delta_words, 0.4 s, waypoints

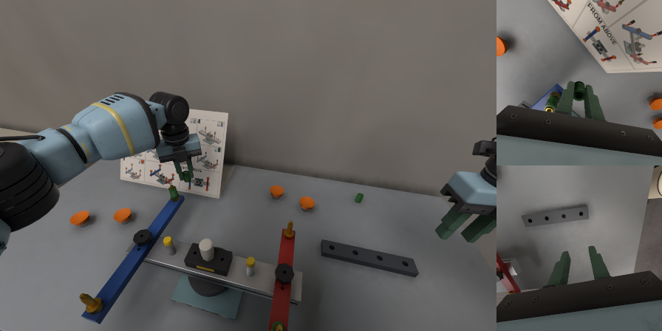R 381 322 218, 0 100 -1, 99 0 -15, 34. L -188 395 469, 1 100 0, 94 -1 34, 18. Base. Camera 540, 0 61 79, 100 0 0

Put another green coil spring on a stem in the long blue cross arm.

R up 1 near 1 ccw 1 L right 0 tipaway 0 close 17 B506489543
